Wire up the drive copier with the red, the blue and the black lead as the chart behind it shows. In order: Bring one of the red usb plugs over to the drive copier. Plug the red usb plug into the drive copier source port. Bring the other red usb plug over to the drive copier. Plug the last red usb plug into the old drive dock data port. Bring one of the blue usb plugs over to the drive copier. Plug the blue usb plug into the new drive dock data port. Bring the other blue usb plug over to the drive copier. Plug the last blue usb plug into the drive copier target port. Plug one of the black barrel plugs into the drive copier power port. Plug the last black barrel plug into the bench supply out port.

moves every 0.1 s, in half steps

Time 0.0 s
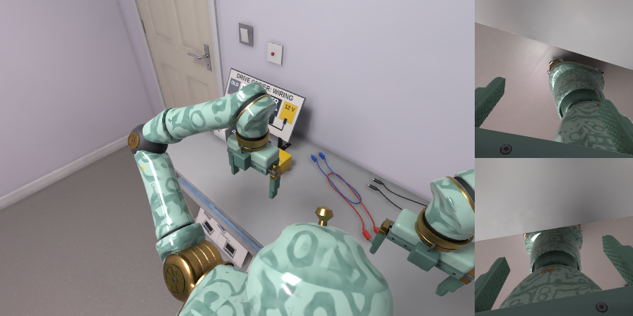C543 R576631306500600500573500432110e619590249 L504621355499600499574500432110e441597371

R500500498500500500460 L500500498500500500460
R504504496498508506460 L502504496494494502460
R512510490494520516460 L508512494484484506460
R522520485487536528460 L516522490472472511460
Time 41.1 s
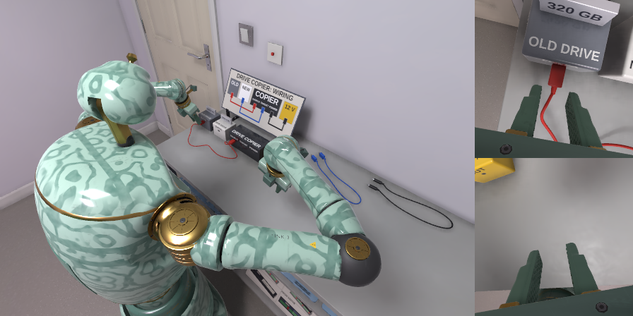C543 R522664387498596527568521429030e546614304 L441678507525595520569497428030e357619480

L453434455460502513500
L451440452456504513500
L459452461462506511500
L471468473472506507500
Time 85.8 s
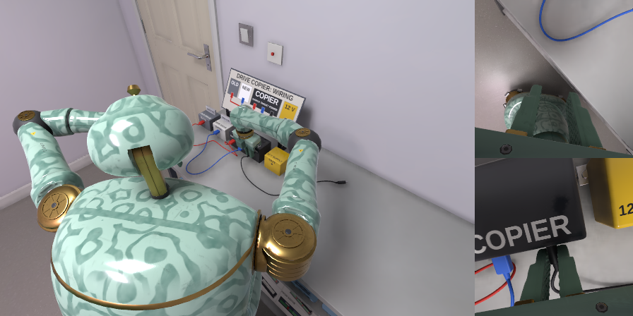C543 R506685450513598511569499428011e541617387 L435664418523596513596479481030e352599396

hold
R500496498500500500519
hold
hold
hold
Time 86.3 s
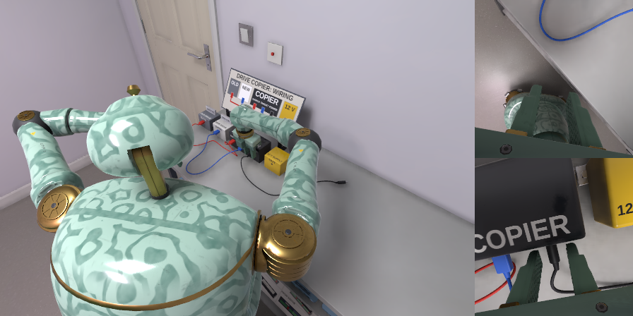C543 R506685450513599511569499428030e541617387 L435664417523596513596479481030e352599396

R498486498
R496462494
R517442482500508500500
R555438470500518500500
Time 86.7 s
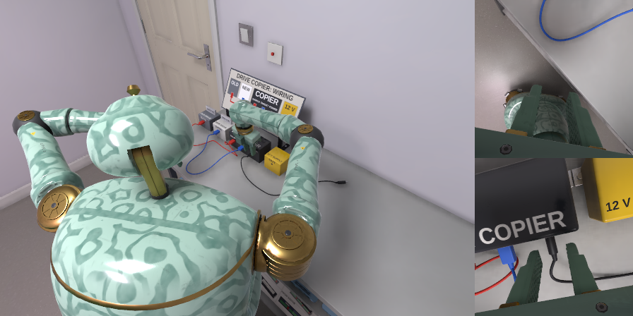C543 R507678448514598511568499427030e543613386 L435664418523596513596479481030e352599396

R589450461498526502500
R609474455498528502500
R617492454498526500500
R620498452498526500500
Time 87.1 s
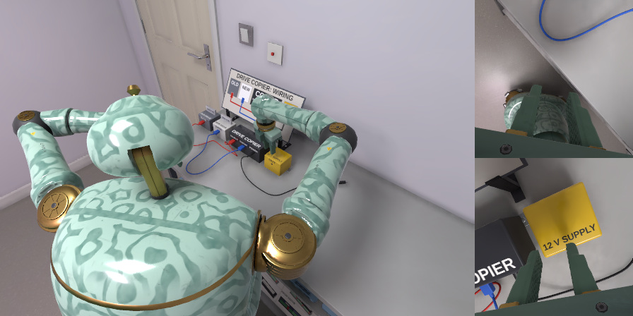C543 R528671440515599508553499415030e561607376 L435664418523596513596479481030e352599396

R620500452498526500500
R620500452498526500500
R620500452498526500500
R618500452498526500500
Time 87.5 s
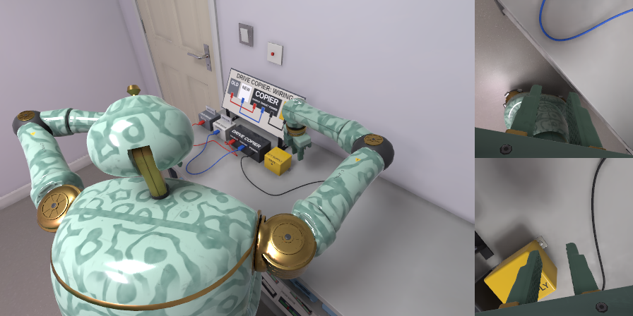C543 R554671429516599505535499406030e577607362 L435664417523596513596479481030e352599396

R617502454498526498500
R617506454500526498500
R607522457500526498500
R589550465500528498500
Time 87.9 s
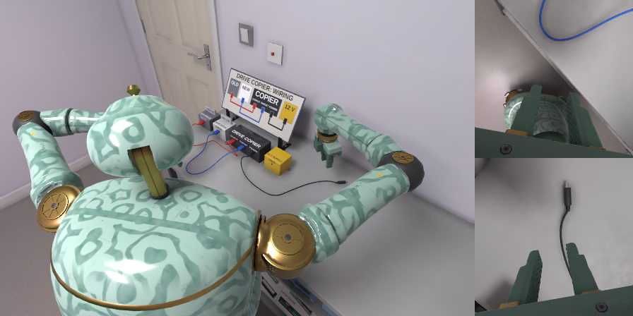C543 R578673419517599502517499401030e586609349 L435664417523596513596479481030e352599396

R567562474500524498500
R545552483500518498500
R526532491500512498500
hold
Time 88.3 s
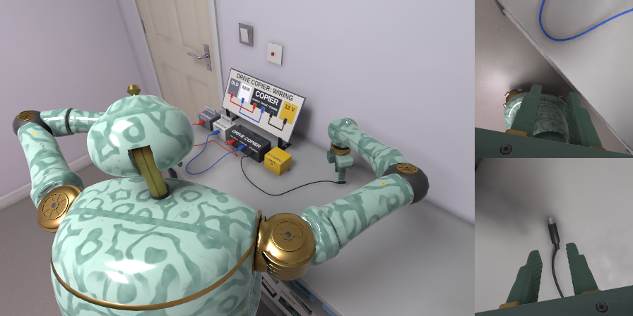C543 R589684415518598499502498400030e588614346 L435664417523596513596479481030e352599396

R500502498
hold
hold
hold
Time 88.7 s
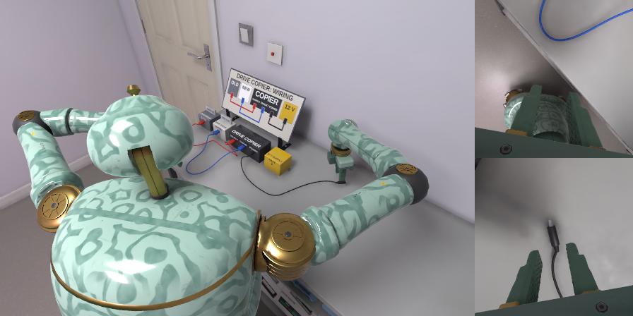C543 R589685415518598499502498400030e588614346 L435664417523596513596479481030e352599396

R504510498
R510524496502498502500
R512536496
R512538498504500500500
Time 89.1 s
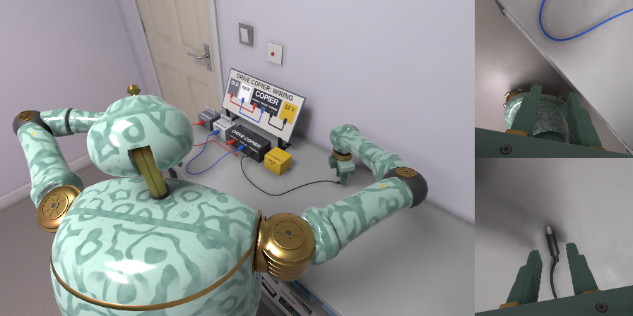C543 R591691415517598500503499400030e589617345 L435664417523596513596479481030e352599396

R508532498
R504522498e500502502
R502510500500500500500
hold
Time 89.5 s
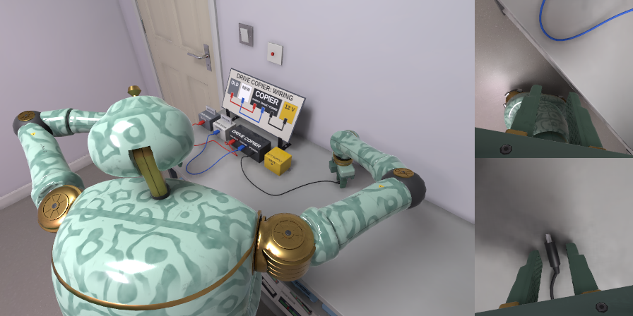C543 R592695415518598500502500400030e589618346 L435664418523596513596479481030e352599396

hold
hold
R500498498500500500470
hold
hold
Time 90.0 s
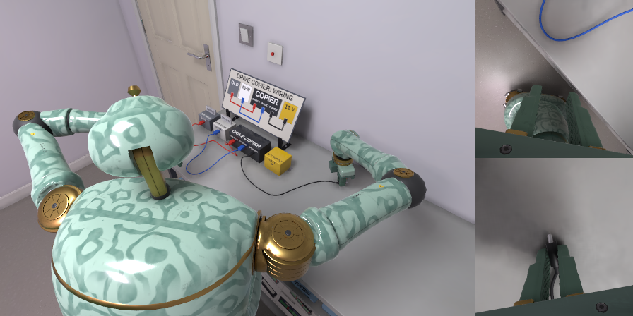C543 R593695414518598500502500400011e589618346 L435664417523596513596479481030e352599396

hold
hold
hold
R496474500
R486448500500496500500
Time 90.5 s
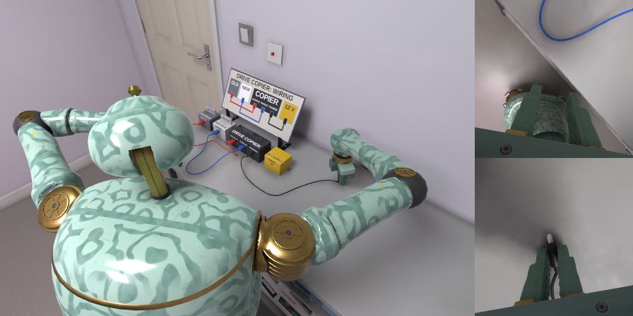C543 R592691415518598501503500400011e589617345 L435664418523596513596479481030e352599396

R456426499500488500500
R426420498498480502500
R404426497498474502500
R392440499498472500500
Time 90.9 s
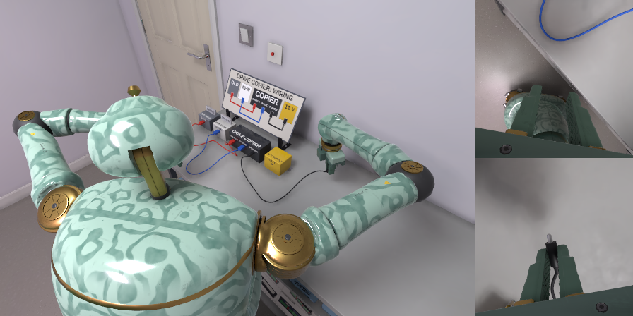C543 R575676415517599504519500402011e589611344 L435664417523596513596479481030e352599396

R382464500498474500500
R374484500498474502500
R372494502498474502500
R372498506498474502500
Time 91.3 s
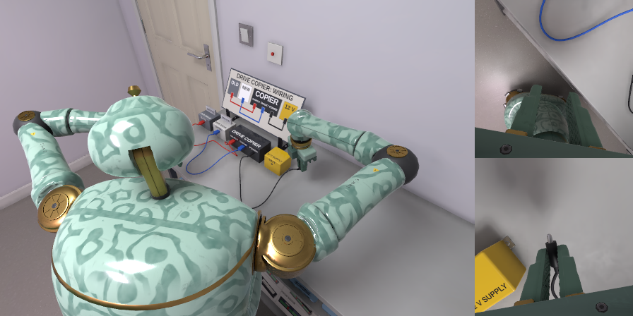C543 R549672416516599505537499407011e584606353 L435664417523596513596480481030e352599396

R372504514500474502500
R373510520500474500500
R377512524500474500500
R385516526500472500500
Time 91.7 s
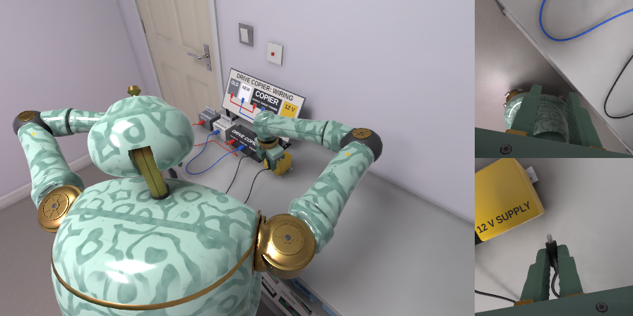C543 R522674420515599508555498416011e570605369 L435664418523596513596480481030e352599396

R425534534500472500500
R471550539502474500500
R505548534502480502500
R517534523502486500500
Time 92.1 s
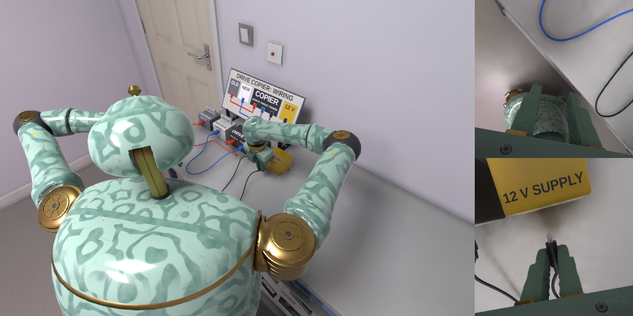C543 R516684428513599510568498427011e562612376 L435664418523596513596480481030e352599396

R514518510
R506506504502498500500
R502500500
hold
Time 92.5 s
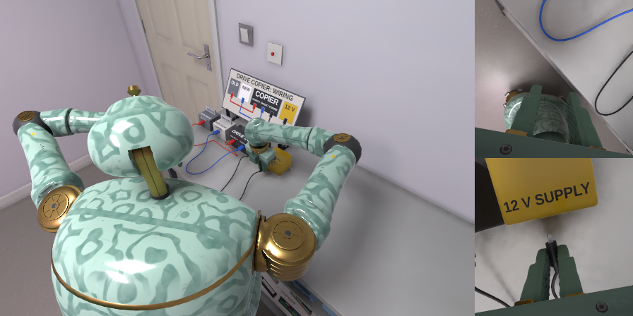C543 R518685429513598511570499428011e563615376 L435664417523596513596479481030e352599396

hold
R504496498
R510494498
R512494500
R514494502
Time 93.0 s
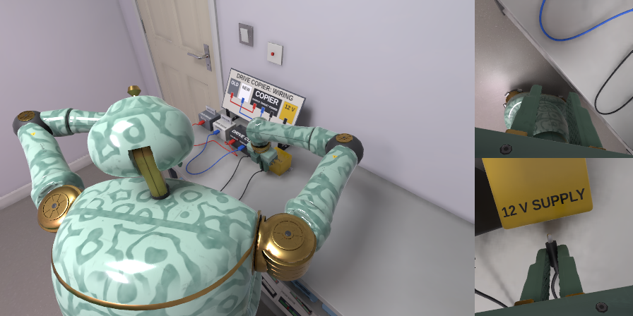C543 R519685429513598511570499428011e564614375 L435664417523596513596479481030e352599396

R512496504
R510498504
R508502502
R506504502
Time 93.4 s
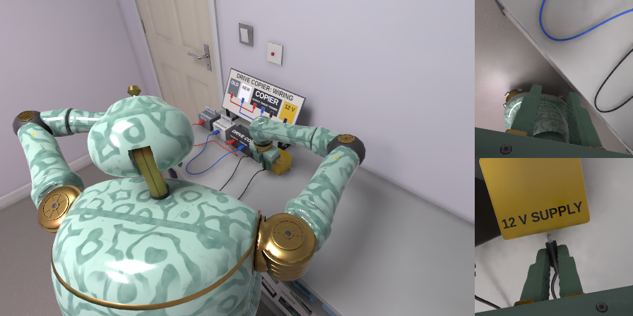C543 R522684430513598511570499428011e565614374 L435664417523596513596479481030e352599396

R506504504
R506504504
R508500506
R512498508
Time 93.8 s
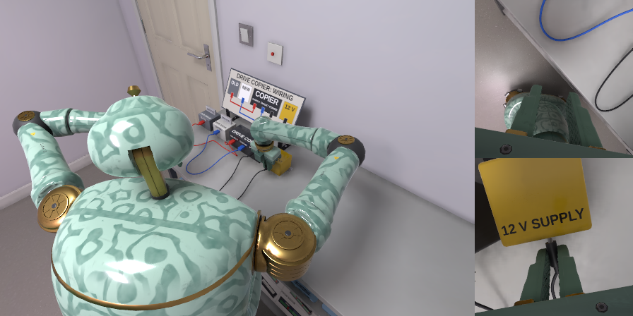C543 R523685431513599511570499428011e565615374 L435664417523596513596479481030e352599396

R514498510
R514498512
R514498512
R514498512
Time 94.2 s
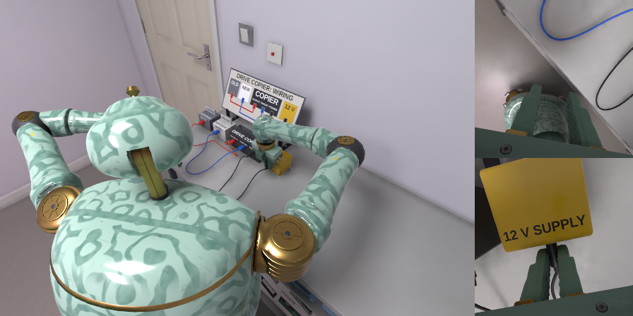C543 R524685432512599510570498428011e565616374 L435664417523596513596479481030e352599396

hold
hold
R504498502
R500498498
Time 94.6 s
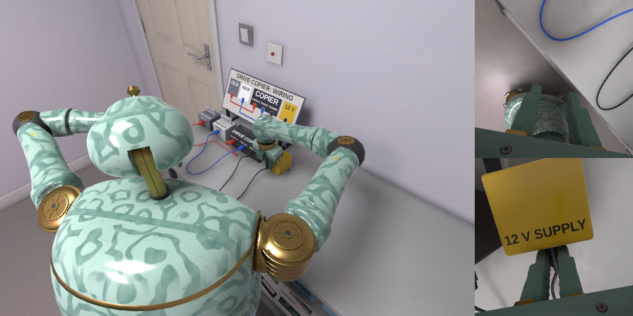C543 R524685432513599510570498428011e565616374 L435664417523596513596479481030e352599396

hold
R500496498500500500500
hold
hold
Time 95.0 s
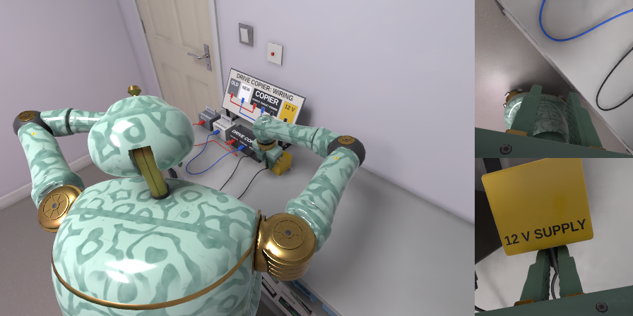C543 R524685432513599510570499428011e565615374 L435664418523596513596479481030e352599396

R500498498500500500529
hold
hold
R498498498
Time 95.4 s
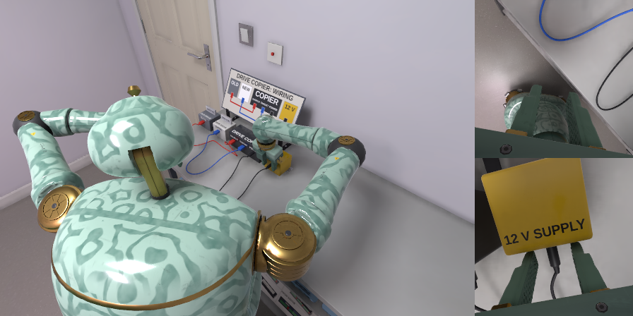C543 R524685432513599510570499428040e565615374 L435664417523596513596479481030e352599396

R498488496
R496468494
R495448480502500502500
R497434456506500504500
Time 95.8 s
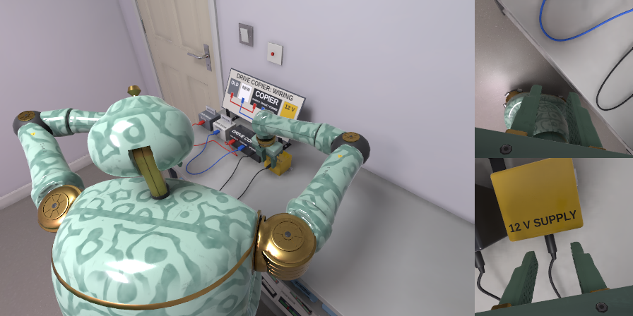C543 R523677429512599512570500428040e567612373 L435664418523596513596479481030e352599396

R502434430510500508500
R505440410512500512500
R507448402512500512500
R507452404512500512500
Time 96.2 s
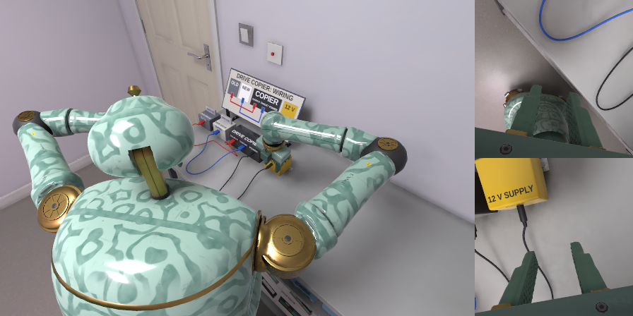C543 R524664410504598522569513429040e579605359 L435664417523596513596479481030e352599396

R507458416510502512500
R504468436508502508500
R501482460504500504500
R501492482
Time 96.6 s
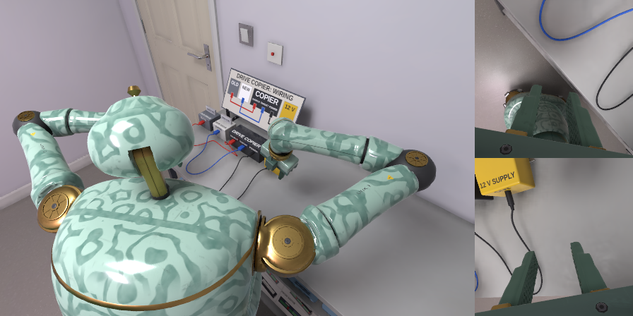C543 R525659399499596527568521430040e587603346 L435664417523596513596479481030e352599396

hold
hold
R500500500
hold
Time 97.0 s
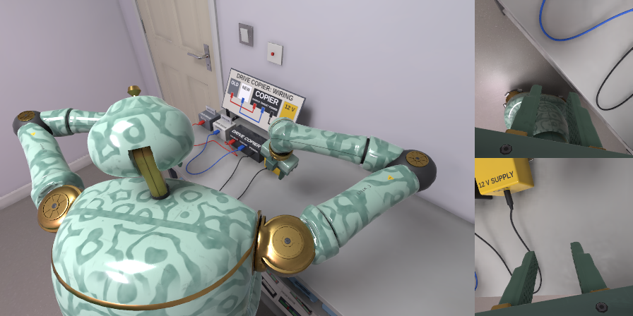C543 R525658399499596527568520430040e587603346 L435664417523596513596479481030e352599396

hold
hold
hold
hold
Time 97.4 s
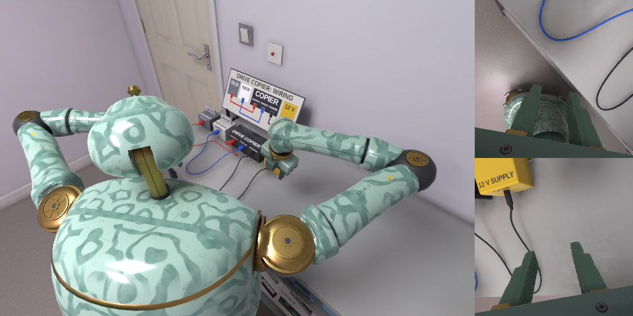C543 R525659399499596527568520430040e587603346 L435664417523596513596479481030e352599396

done
